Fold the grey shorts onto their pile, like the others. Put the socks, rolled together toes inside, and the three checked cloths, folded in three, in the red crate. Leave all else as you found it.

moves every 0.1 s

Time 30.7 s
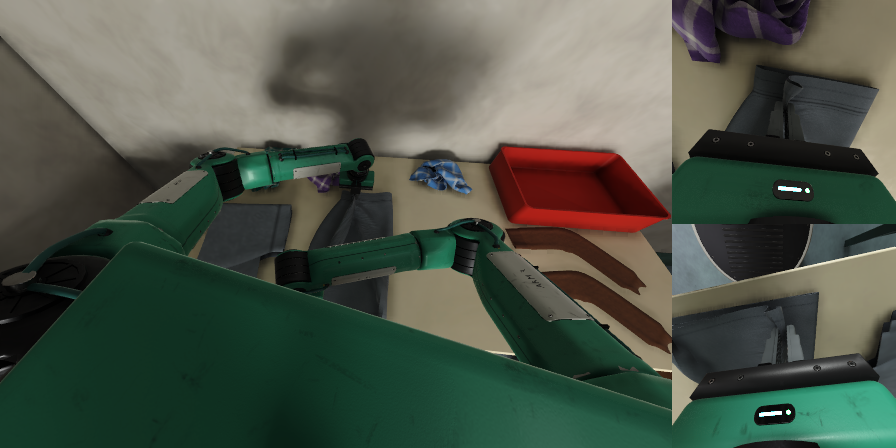C558 R479668292501600500401501512010e570610302 L518669386501599512599500488004e431602346 E517557

R495508498 L496505499
R493510498 L495507499
R493509498 L495507500
R493509497 L495507500
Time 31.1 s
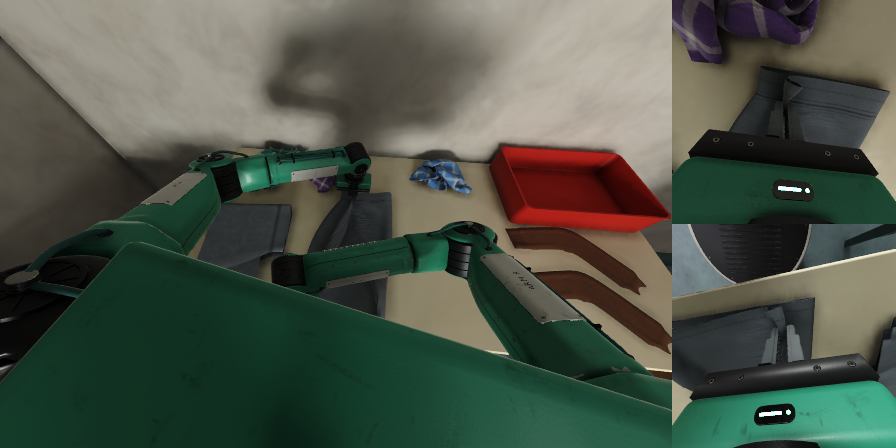C558 R476672292501600500401501512010e567612302 L516672386501599512599500488004e430603345 E517557

R494509497 L496506500
R497505498
L500500499
hold
hold
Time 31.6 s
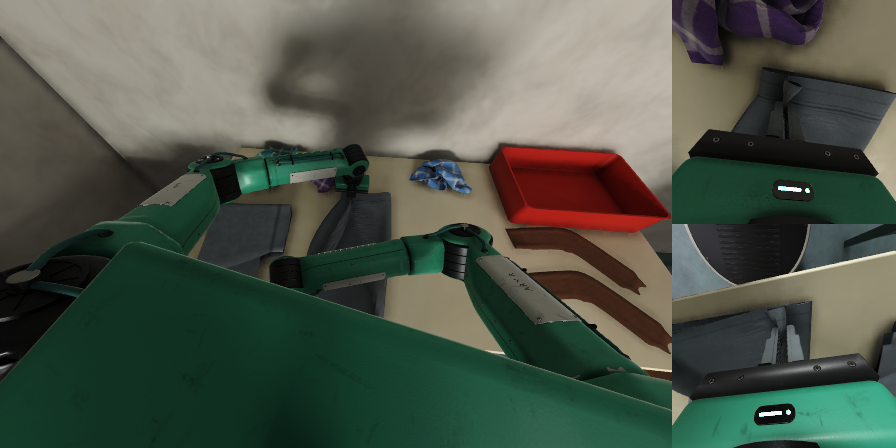C558 R475674292501600500401501512010e565613301 L515674386501599512599500488004e429604345 E517557

R500499498500500500510 L500499499500500500510
R497500499500500500504 L497499499
R495500499500500500508 L495499499500500500513
R494499500 L494499500
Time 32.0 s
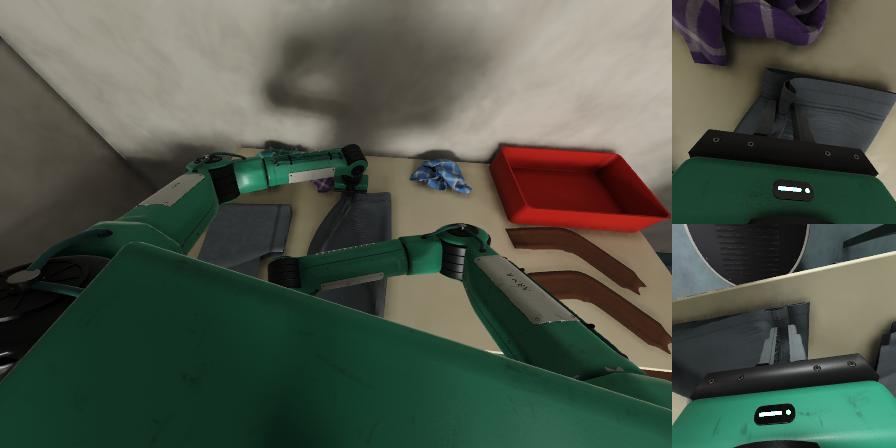C558 R474675292501600500401501512014e564613301 L514674386501599512599500488024e428604345 E517557

R494499500500500500524 L493499500500500500514
R494499500 L493499499
R494499499500500500514 L493499499500500500514
R494499499 L494499499
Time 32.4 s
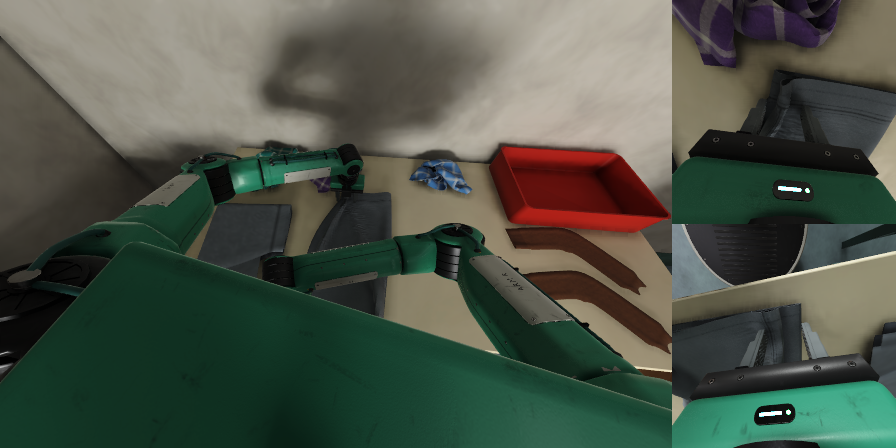C558 R471674292501600500401501512055e561613301 L510674387502599512599500488055e425604344 E517557

R495499500 L494499499e496496501
R497499500 L496499500
hold
hold
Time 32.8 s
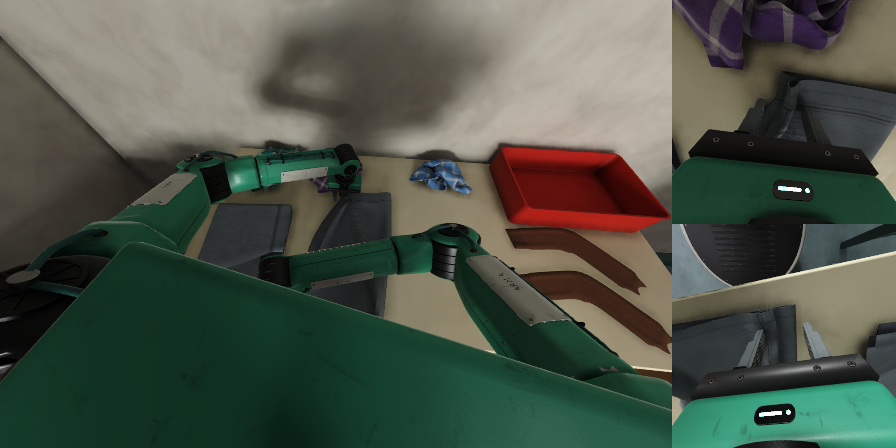C558 R469675293501600500401501512055e560613301 L509674387502599512599500488055e424603344 E517557

hold
hold
R500501499 L498499499
R498503499 L496500499
R494504499 L491501499
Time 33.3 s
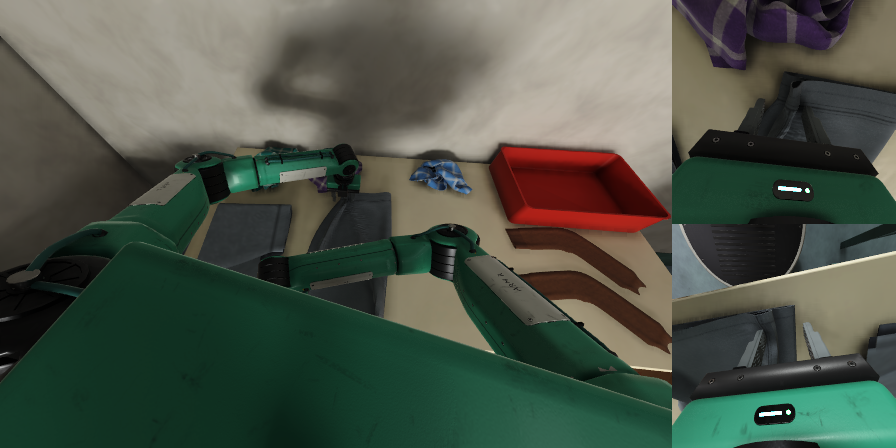C558 R468676293501600500401501512055e559613301 L507674387502599512599500488055e423603344 E517557

R490503499 L487501500
R484501500e486504497 L482500501
R479499501 L479499501
R478499501 L479498501
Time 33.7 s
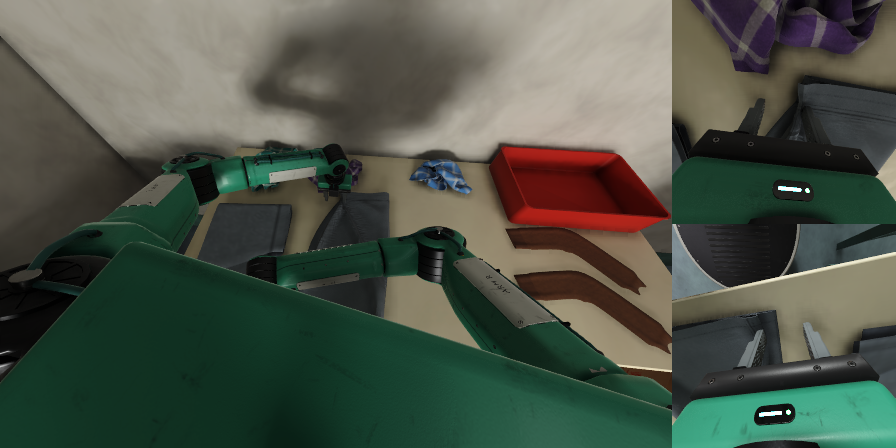C558 R461676293501600499401501512055e553614300 L499675388502599512599500488056e417602343 E517557

R481498501 L482498501
R488495501 L486495500
R494489500 L490491498
R498482500 L493484497
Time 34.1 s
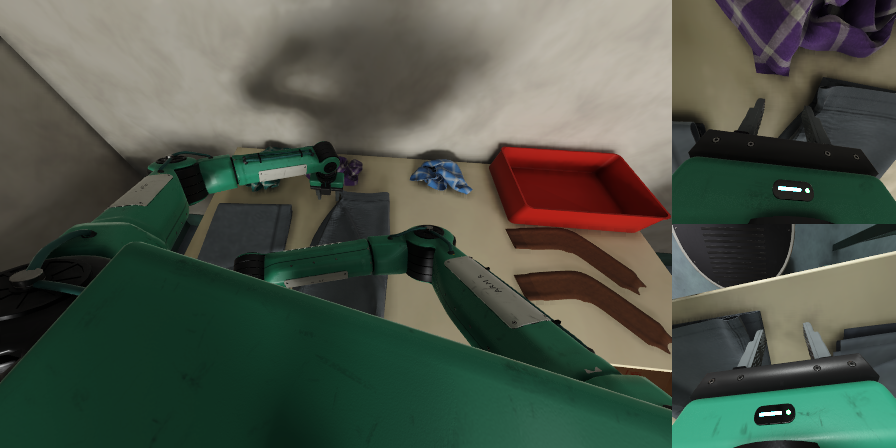C558 R456673294501600499401501512055e547613300 L493672388502599512599500488055e411601342 E517557

R499477500 L495479496
R500477501 L497479496
R501480501e502495504 L498482496
R503481501 L500483496e497491503
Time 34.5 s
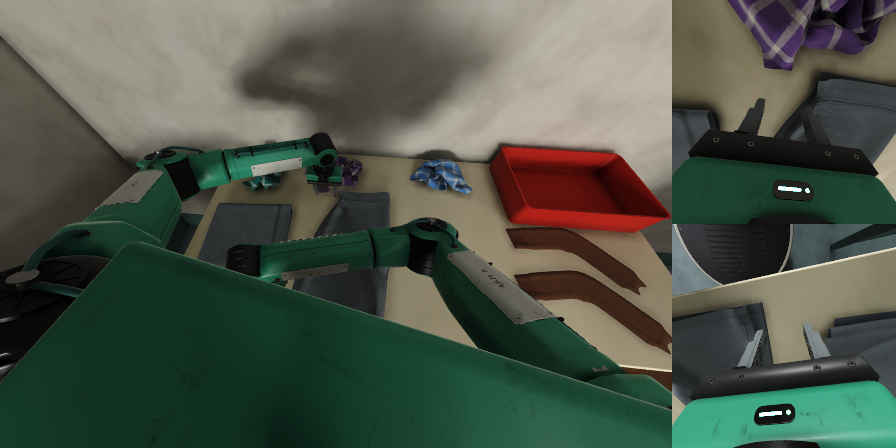C558 R456665295501600500401501512055e547609303 L492665387502599512599500488055e407598342 E517557

R506482501 L501483496
R508483502 L501483495
R511485502 L501484495
R513485503 L502484496
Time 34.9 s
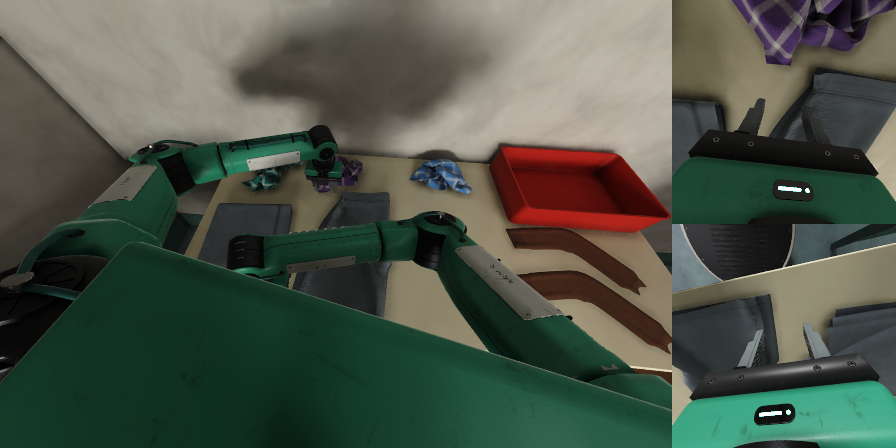C558 R459658296501600500401501512055e550607305 L492658386502599512599500488055e406594343 E517557

R514485503 L503485496
R516486503 L503485495
R518486504 L504486494
R520486504 L505486494
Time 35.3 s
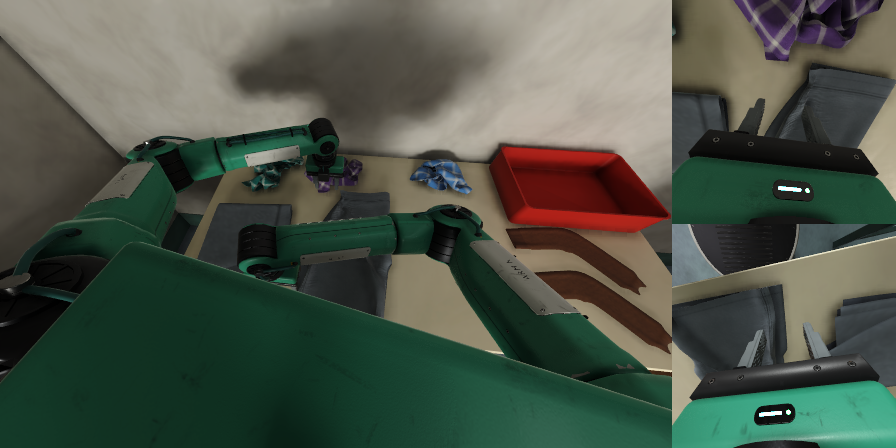C558 R466651298501600500401501512055e556604307 L493652384502599512599500488055e406593344 E517557

R522488504e521497502 L507486495
R521490504e521499501 L507487495
R519492503 L507490495
R514494502 L505493496
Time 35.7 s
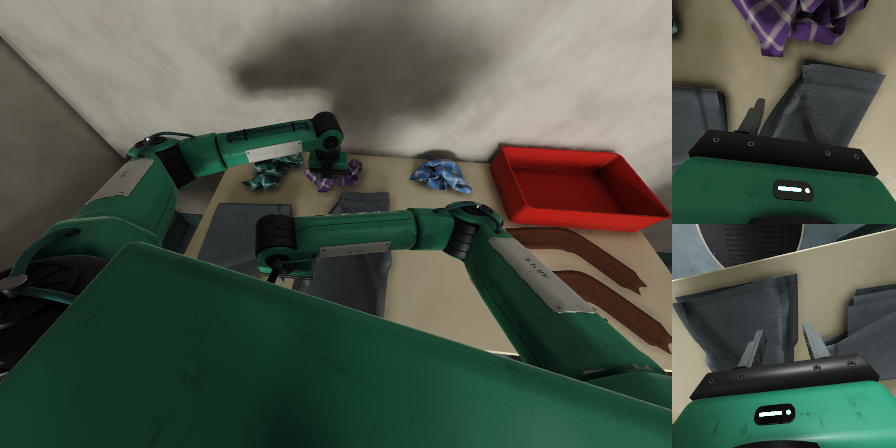C558 R475647300501600500401501512055e565602307 L496647382502599512599500488055e407591345 E517557

R508496501 L503495498
R504498500
hold
hold
R503499499501502500500
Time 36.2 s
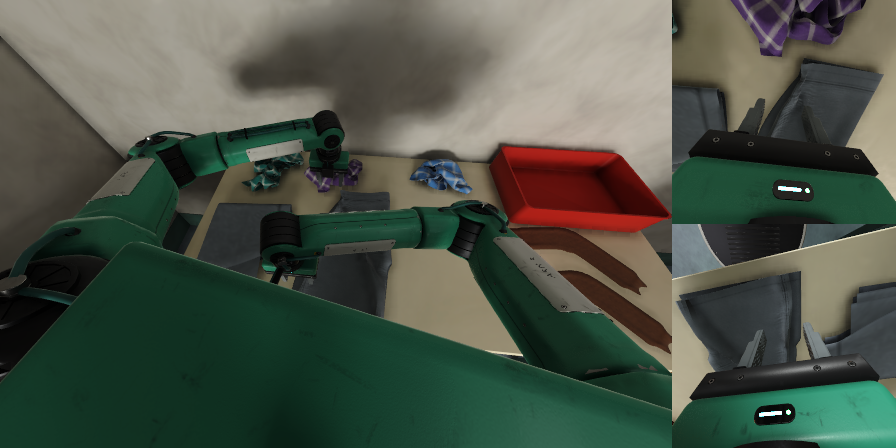C558 R476646300501600500401501512055e567601307 L496646382502599512599500488055e408591345 E517557

R506498500501504500500 L500498498501501500500
R510497501500508500500 L499498498500503500500
R514496502500511500500 L498498499500504500500
R518496503500514500500e519495500 L498497500500504500500
